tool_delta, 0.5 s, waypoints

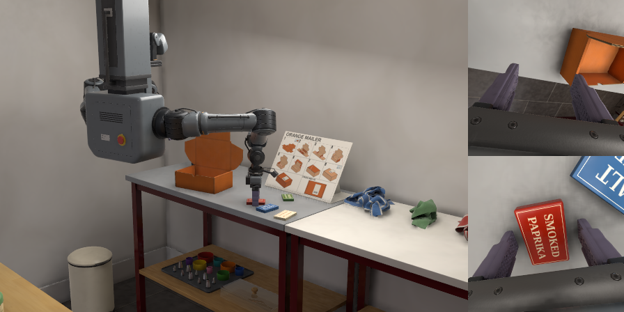R 98 776 2516, 0 100 0, -8 0 -100, 83. L -366 580 2969, 29 94 -19, 79 -34 -52, 72. Base. Camera 790, 0 22 98, 100 0 0

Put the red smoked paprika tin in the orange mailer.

R500500501500500500461 L500500500 B500500500
